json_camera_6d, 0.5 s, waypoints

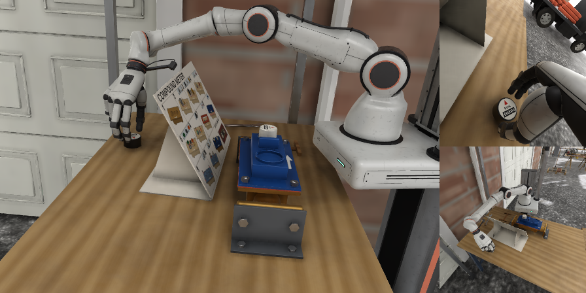R -285 -50 1238, -5 91 40, -31 37 -88, 70, tips 21 21 177, 34 112 178, 9 112 178, -14 57 94, -30 55 84. Base. Camera 516, 6 -91 -40
{"arm": {"position": [-0.285, -0.050, 1.238], "rotation": [0.949, 0.171, -0.264, -0.310, 0.368, -0.877], "gripper": 0.070, "thumb": [0.021, 0.021, 0.177], "index": [0.034, 0.112, 0.178], "middle": [0.009, 0.112, 0.178], "ring": [-0.014, 0.057, 0.094], "little": [-0.030, 0.055, 0.084]}, "base": [0.000, 0.000, 0.000]}

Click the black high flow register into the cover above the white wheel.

{"arm": {"position": [-0.285, -0.036, 1.245], "rotation": [0.949, 0.173, -0.263, -0.310, 0.368, -0.877], "gripper": 0.069, "thumb": [0.021, 0.024, 0.177], "index": [0.034, 0.109, 0.178], "middle": [0.009, 0.109, 0.178], "ring": [-0.014, 0.057, 0.093], "little": [-0.030, 0.055, 0.084]}, "base": [0.000, 0.000, 0.000]}
